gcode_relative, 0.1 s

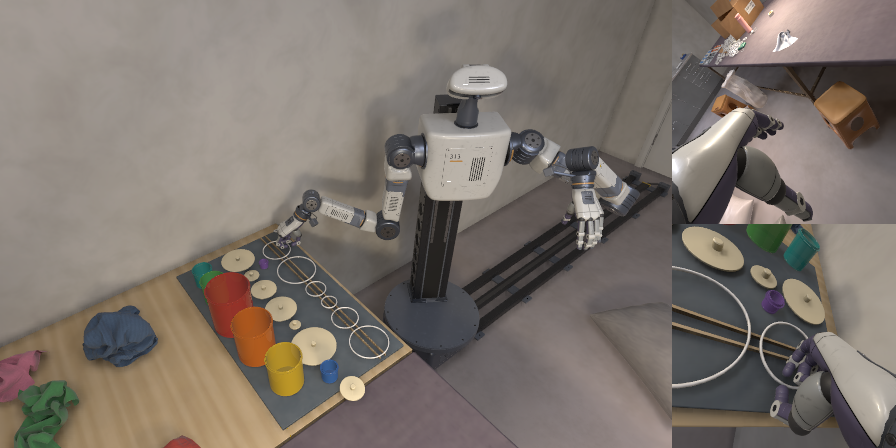R 76 -644 18, 0 0 -100, 26 -97 0, 5, tips 17 33 106, 18 61 108, 6 44 74, -10 40 66, -21 39 60. L 440 251 342, 0 0 -100, -100 0 0, 96, tips 15 12 123, 21 -106 124, 4 -106 125, -13 -107 122, -28 -104 102. Base. Camera 1499 -494 1253, -78 2 -62, 4 100 -2

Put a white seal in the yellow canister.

T1 G91 G1 X-0.1 Y-0.1 Z-0.5 A0.0 B0.0 C0.0 S0.0
T1 M100 (index) 0.1 -1.0 0.1
